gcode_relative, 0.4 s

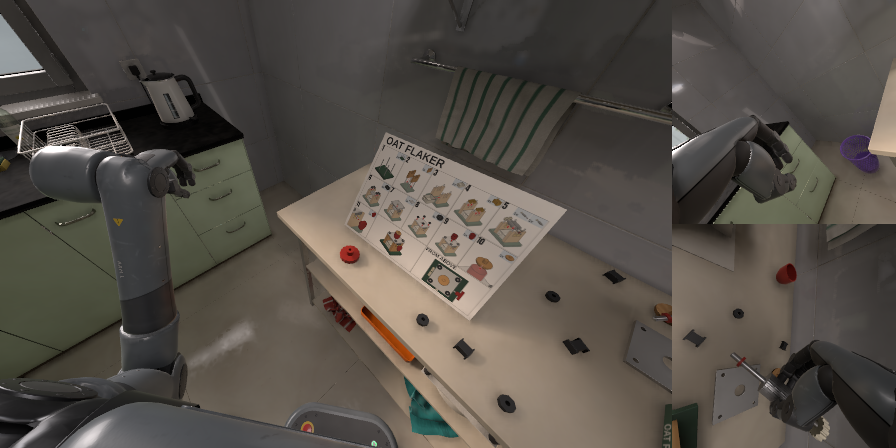R 378 -578 204, -35 -51 -79, 93 -8 -36, 23, tips 17 27 123, 25 67 125, 6 67 124, -14 43 56. L 499 421 226, 32 10 -94, -91 -24 -34, 14, tips 16 -31 123, 25 -62 124, 6 -62 124, -13 -40 66. Base. Camera 130 12 558, 68 11 -73, 16 -99 0

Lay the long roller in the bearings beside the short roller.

T1 G91 G1 X-101.6 Y6.9 Z2.3 A9.8 B15.9 C22.4 S8.6
T2 G91 G1 X0.0 Y0.0 Z0.0 A0.0 B0.0 C0.0 S14.3
